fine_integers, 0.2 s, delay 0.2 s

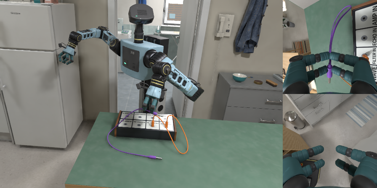R 450 -372 1069, 54 8 -84, 14 -99 0, 24, tips 19 -20 109, 19 20 109, -19 20 109, -19 -20 109. L 373 503 1044, 43 13 -89, -68 -60 -42, 0, tips 19 5 107, 19 -6 107, -19 -11 107, -19 11 107. Base. Camera 943 1149 1534, -58 -71 -41, -79 62 5
44972,-37195,106945,-29664,-2029,-8801,2352,1854,-1978,10920,1857,1994,10902,-1857,2006,10941,-1857,-1981,10921,37347,50290,104386,-25167,12000,-4927,0,1857,488,10701,1857,-553,10739,-1857,-1116,10722,-1857,1104,10747,0,0,0

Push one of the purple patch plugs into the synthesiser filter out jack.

44972,-37189,106944,-29661,-2028,-8808,2397,1854,-2028,10960,1857,2017,10915,-1857,1999,10950,-1857,-2016,10962,35739,45170,107152,-26295,11164,-9643,0,1857,-512,9900,1857,1025,9237,-1857,498,9400,-1857,-596,9304,0,1,0
